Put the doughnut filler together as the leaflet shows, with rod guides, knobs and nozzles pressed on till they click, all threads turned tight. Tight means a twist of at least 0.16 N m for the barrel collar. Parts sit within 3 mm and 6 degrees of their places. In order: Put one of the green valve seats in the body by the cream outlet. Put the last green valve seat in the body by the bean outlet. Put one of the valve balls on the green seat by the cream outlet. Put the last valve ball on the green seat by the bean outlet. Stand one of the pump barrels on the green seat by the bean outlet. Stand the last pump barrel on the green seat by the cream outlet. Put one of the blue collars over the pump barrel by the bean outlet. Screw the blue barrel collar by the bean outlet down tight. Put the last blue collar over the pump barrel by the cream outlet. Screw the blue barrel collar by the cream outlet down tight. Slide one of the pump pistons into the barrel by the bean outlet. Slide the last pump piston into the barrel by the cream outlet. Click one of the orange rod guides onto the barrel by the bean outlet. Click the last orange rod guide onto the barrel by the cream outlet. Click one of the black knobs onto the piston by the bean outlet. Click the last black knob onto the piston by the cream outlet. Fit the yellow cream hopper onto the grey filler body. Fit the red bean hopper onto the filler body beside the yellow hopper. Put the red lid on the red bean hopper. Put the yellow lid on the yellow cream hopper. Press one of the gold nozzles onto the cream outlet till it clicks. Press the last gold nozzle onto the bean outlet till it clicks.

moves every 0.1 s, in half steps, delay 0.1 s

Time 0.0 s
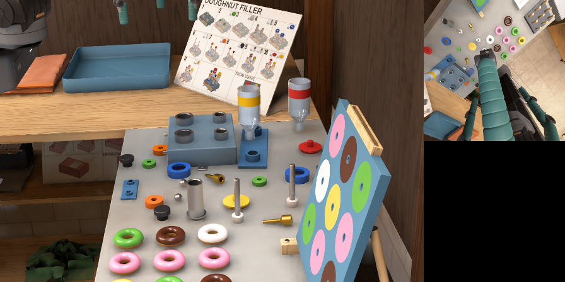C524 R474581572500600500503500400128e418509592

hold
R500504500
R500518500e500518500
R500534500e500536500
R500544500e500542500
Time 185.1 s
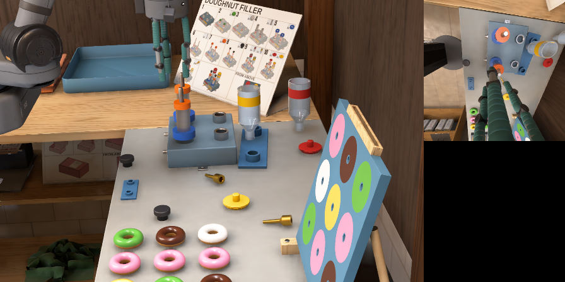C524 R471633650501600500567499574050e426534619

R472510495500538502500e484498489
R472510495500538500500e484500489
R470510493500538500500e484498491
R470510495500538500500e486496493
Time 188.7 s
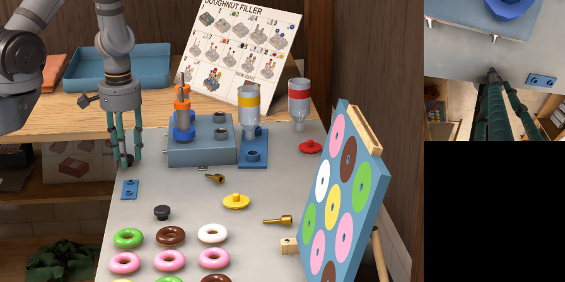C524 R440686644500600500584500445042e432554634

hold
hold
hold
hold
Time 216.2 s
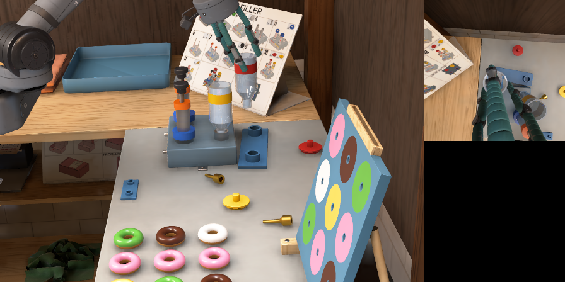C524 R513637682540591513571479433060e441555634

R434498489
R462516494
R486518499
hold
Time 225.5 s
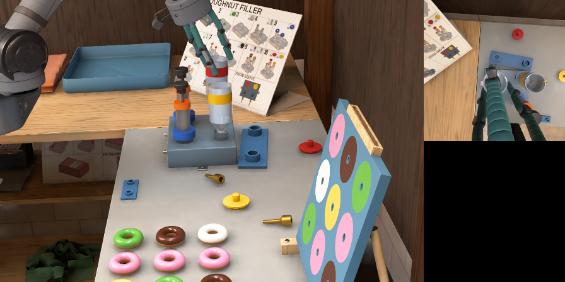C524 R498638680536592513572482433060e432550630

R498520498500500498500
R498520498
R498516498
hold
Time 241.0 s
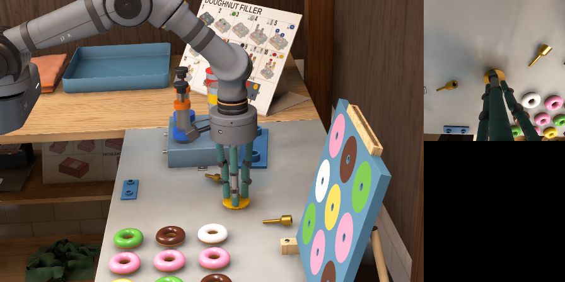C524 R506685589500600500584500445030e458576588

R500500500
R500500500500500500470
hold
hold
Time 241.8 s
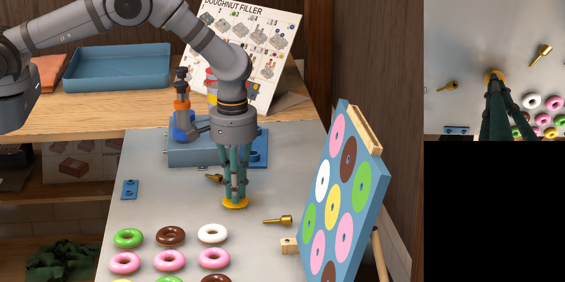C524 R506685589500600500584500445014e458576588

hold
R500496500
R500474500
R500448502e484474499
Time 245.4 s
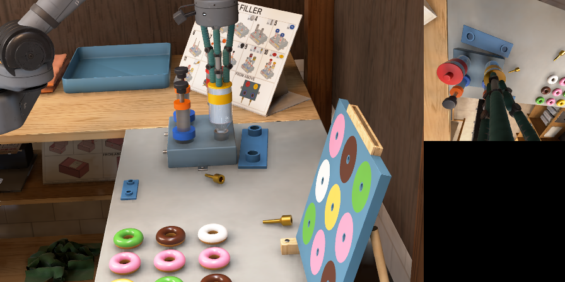C524 R500639652500600500584500445024e449554624

R502476500
R502454496500502500500
R505452478500516500500
R510466460500530500500
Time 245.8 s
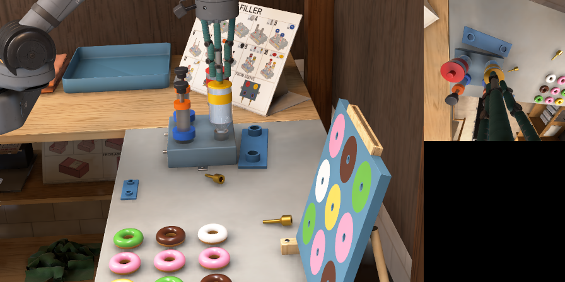C524 R500634651500600500583500445025e448552624

R514490451500536500500
R514514449500538502500
R514524449500538502500
R514524451500538500500
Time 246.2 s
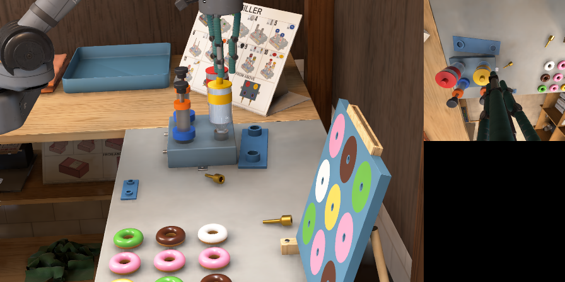C524 R503631642500600500566500425025e449551619

R514524449500538498500e505514468
R512524448500536500500e507514470
R514522449500538500500e511514472
R514524451498538500500
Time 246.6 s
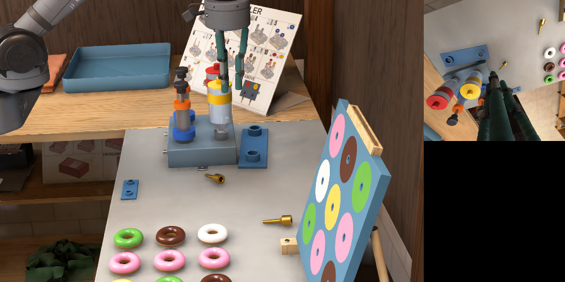C524 R506637630500600500542500409025e451554612

R514524451498538500500
R514522451500538498500
R514524449500538498500
R512524448500536500500
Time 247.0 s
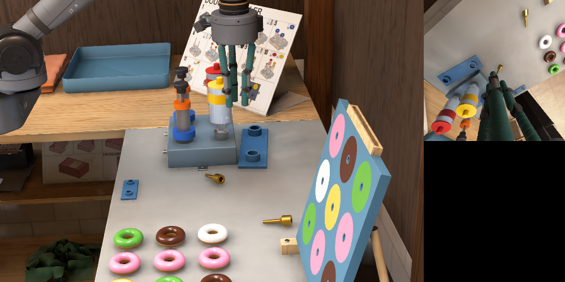C524 R509642619500600500514500401025e453556606

R514524451500536500500
R514524451500538500500
R514522449500538500500
R514522449500538498500
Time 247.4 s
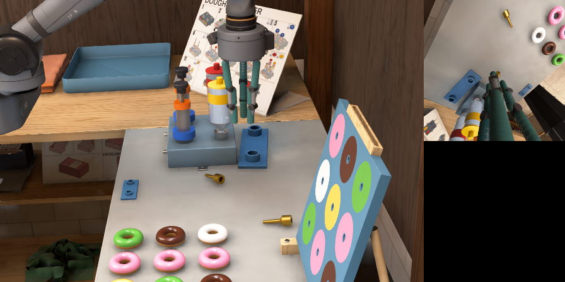C524 R512647608499600500484500401025e456560601

R514524451498538498500
R514524451498538500500
R514524451500536500500
R514524449500536498500
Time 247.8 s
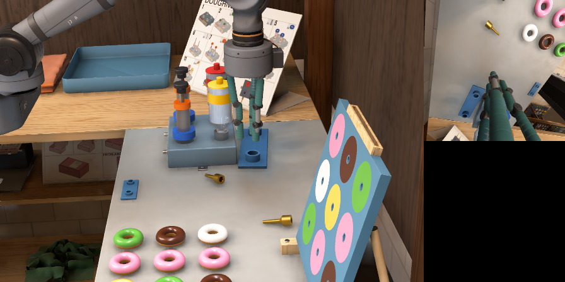C524 R516653597499600500456500410025e459564595

R514524449500538498500
R514522449500538500500e513530473
R514522451498538500500e515534475
R514524451498538500500
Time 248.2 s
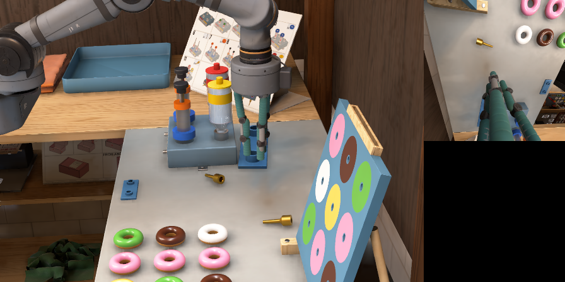C524 R519658585499600501432500427025e462570589

R514526449500538498500
R514530449500536498500
R514548453498536500500
R514568459498532500500
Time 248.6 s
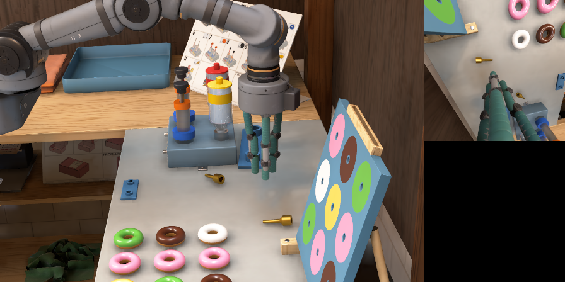C524 R522664574500600501414500449025e465578583

R511570472500520498500
R505554486500508498500
R500528496
hold
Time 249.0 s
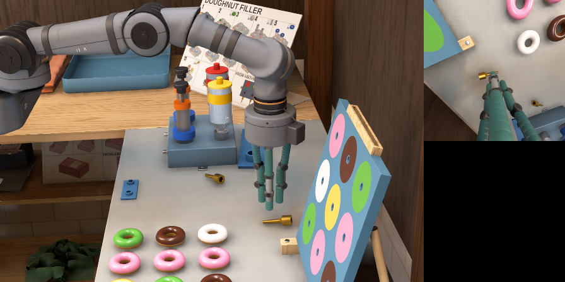C524 R524678568499600501407500464025e468589580

R502500500
hold
R500504500500502500496
R500518502500506500500
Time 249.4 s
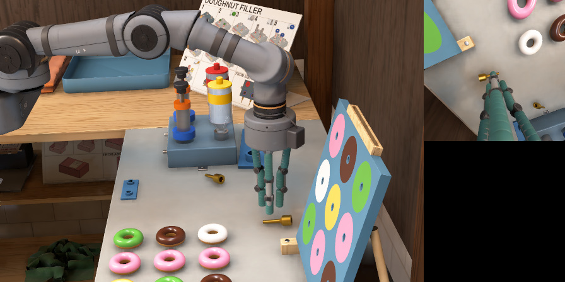C524 R524679568500600500407500464025e468590580

R502534504500510500500
R502542502500510500500
R502538500
R500522500
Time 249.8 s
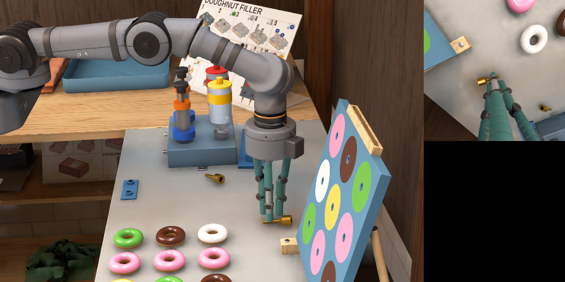C524 R524685568500600500405500470021e469594580

hold
hold
R500500500500500500479
hold
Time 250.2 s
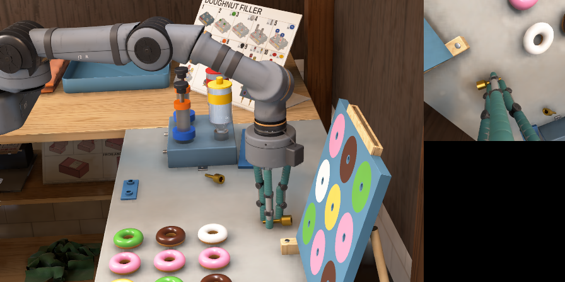C524 R524688568500600500404500470021e469596580

hold
hold
hold
hold
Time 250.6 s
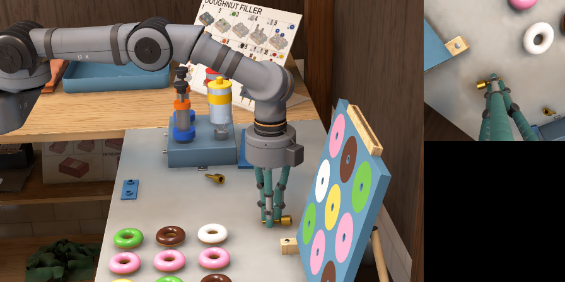C524 R524688568500600500404500470014e469596580

R500496500
R500476502
R494456508e488464499
R471446531502498502500e474438503
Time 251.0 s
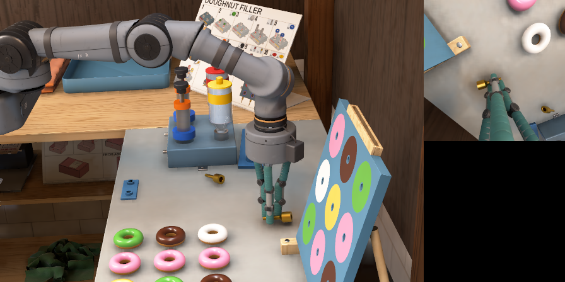C524 R524684568500600500404500470013e469594580

R448450554506494502500e464422506
R435466569510492504500e457426512
R427482579512492507500e459442516
R426490581510492506500e455456520
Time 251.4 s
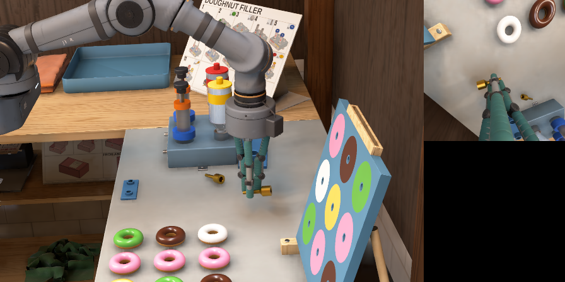C524 R512675581498600505406500466013e461579582

R427490579510492506500e457458522
R427488579512492507500
R426490581512492505500
R428490581510492504500
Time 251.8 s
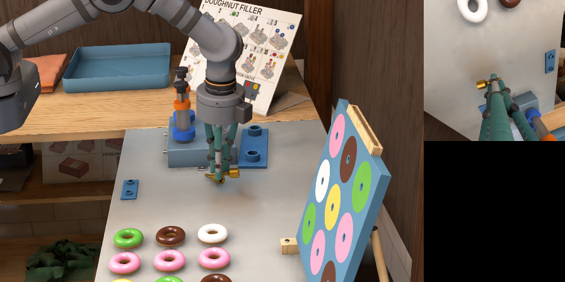C524 R496673598495599511408500460013e452569587

R427488579510492506500
R427488579510492506500
R429490579510492506500
R429490579512492507500
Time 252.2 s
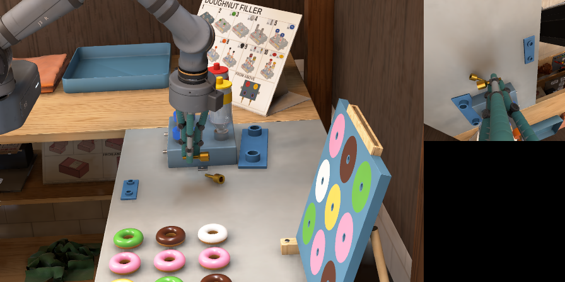C524 R480670616491598517411500455013e443561593

R429488579512492505500
R429488579510492504500e461486528
R429490579510492506500
R429500579510492506500
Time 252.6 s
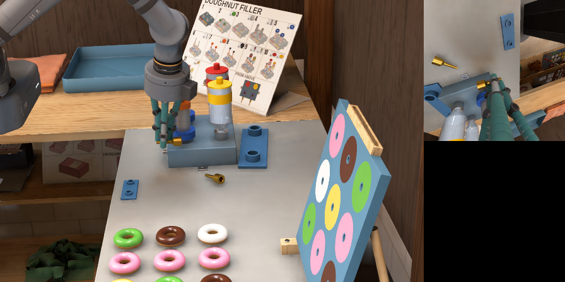C524 R464668633487596523414500449013e434556600

R433516575510494504500
R445546562510494504500
R458570546
R479570525504498502500
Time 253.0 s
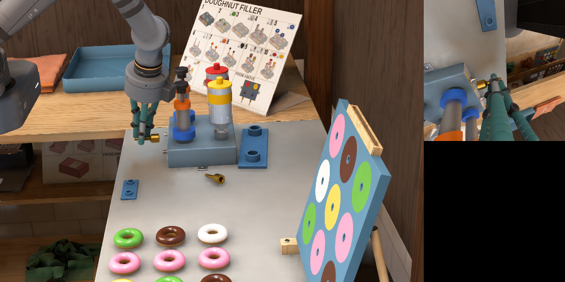C524 R450675648482594528416500445013e430557608

R494554510
R500530502
hold
hold
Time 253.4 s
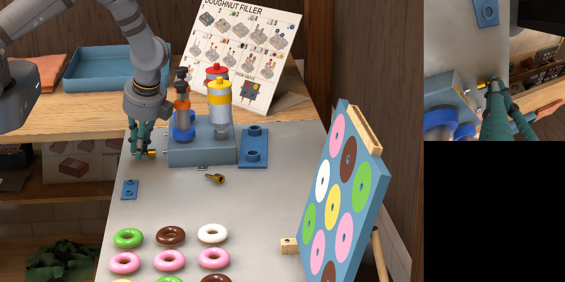C524 R447685650481594529417500445013e433566612

hold
R516498501500500498500
R528498503
R528500503
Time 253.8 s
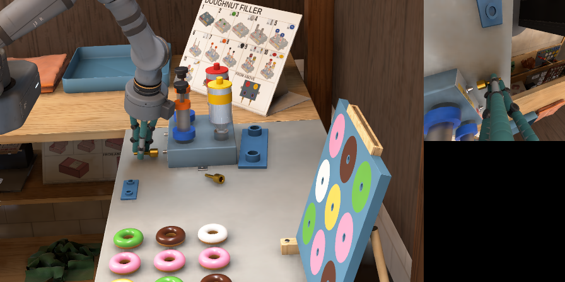C524 R450684650482594530417501445013e434566612

R524500501
R518500501
R518500501
R516500499
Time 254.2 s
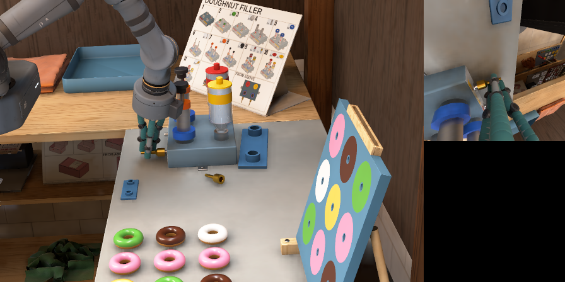C524 R453684651481594529417500445013e437567613

hold
hold
R522500499
R530500499
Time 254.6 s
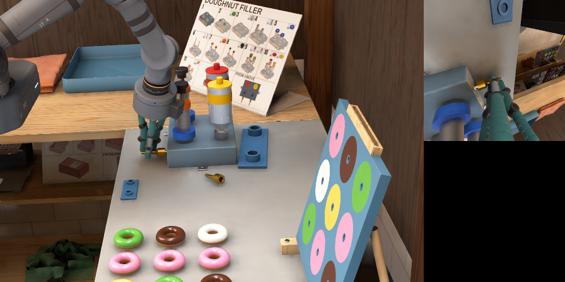C524 R453684651480594529417500444013e438567613

R534500499
R534500499
R534500499
R530500499
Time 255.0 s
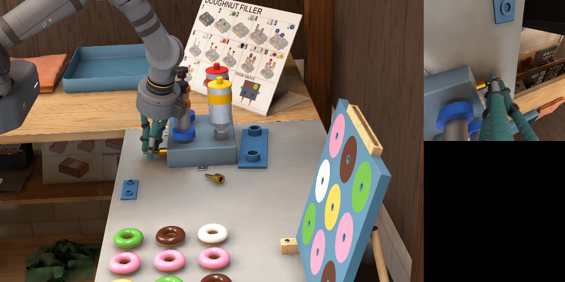C524 R455684651479593529417498444013e440568613

R518500499
R504500498
R502500498
R502498498
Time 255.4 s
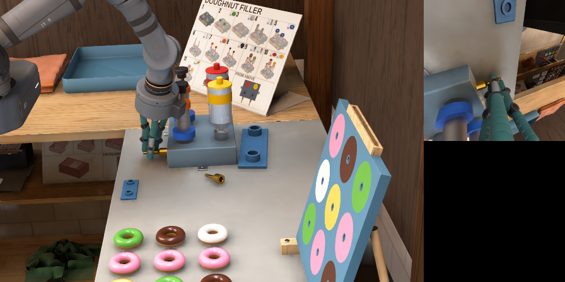C524 R455684651481594529417501444013e438567613

R502498498
hold
R502498498500500498510
R502498498500500498509
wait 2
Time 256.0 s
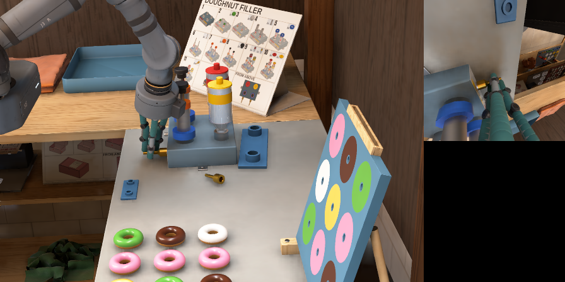C524 R455684651482594530417502444018e438567612

R500498500
R500476496e486486491
R498448492
R498418494
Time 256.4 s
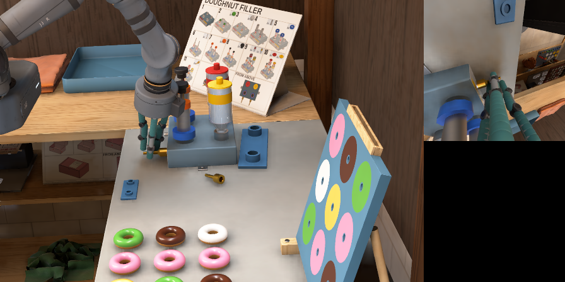C524 R455682650482594530417502444023e436565611

R498400498500502502500
R500390500
R502390498498502502500
R504390496498506502500
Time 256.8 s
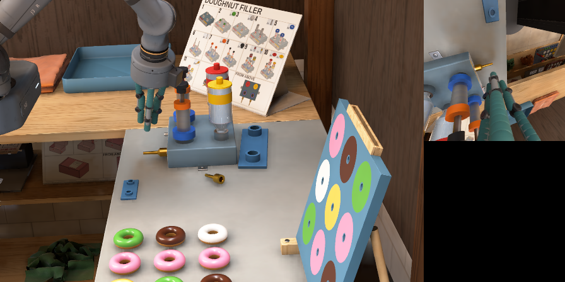C524 R455661649483594530416502445023e429552607

R504390496496508504500
R508390494494514506500
R514400491492522506500
R519436487492528508500
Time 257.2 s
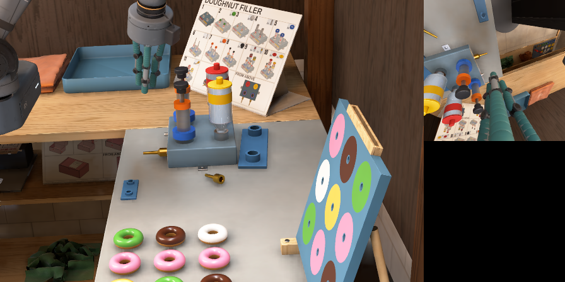C524 R456636648484594529412500452023e421540603

R523472483490534508500
R525498481488536507500e510508500
R523512483488536507500e514514503
R523516481490536508500
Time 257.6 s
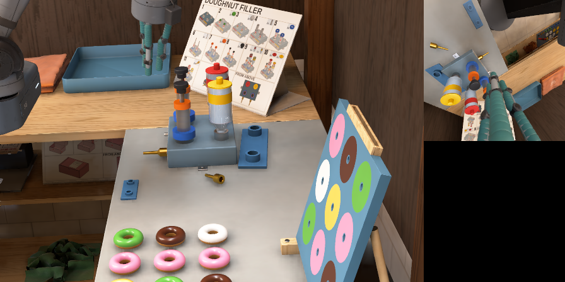C524 R461628645486596525403493475023e420539601

R525514481490536506500
R525514481490536504500
R523516481490536504500
R523514481490536504500
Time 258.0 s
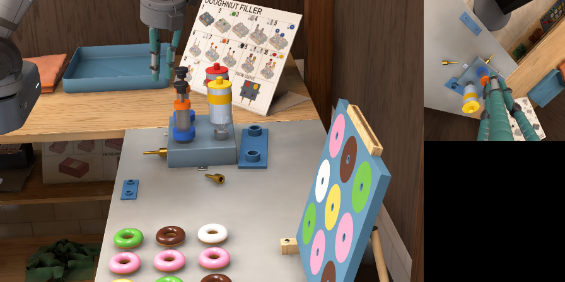C524 R466631640488597521401487503023e424541602

R523514481490536504500
R523514481490536502500
R525514481490536502500
R525514481492538502500
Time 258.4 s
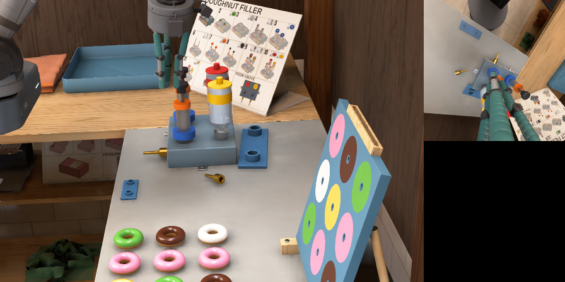C524 R471634636490598517406485532023e427542602

R523516481492538502500
R523516481490538502500
R523514481490536500500
R525514481492536500500
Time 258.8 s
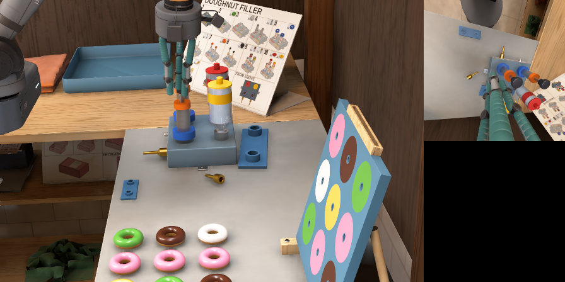C524 R477638632493599512420487559022e430544603

R523514481492538500500
R523514481492538500500
R525514481492538500500
R525514481494538498500
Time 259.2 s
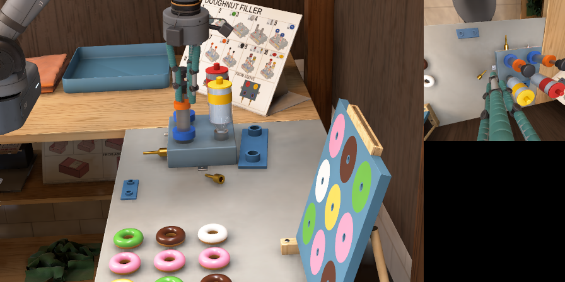C524 R482641628496600508440491580023e433546603

R523516481494536498500e508516496
R523526481492536498500
R523542481492538498500
R521570485494532498500
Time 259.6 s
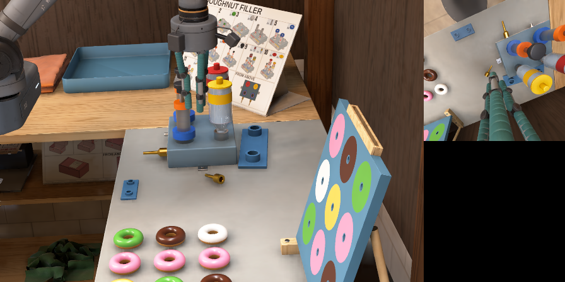C524 R487645623498600504466496594023e436550603

R517594487496524498500e528554503
R510592490498514498500e510582494
R504580496500508498500
R498574498500504498500
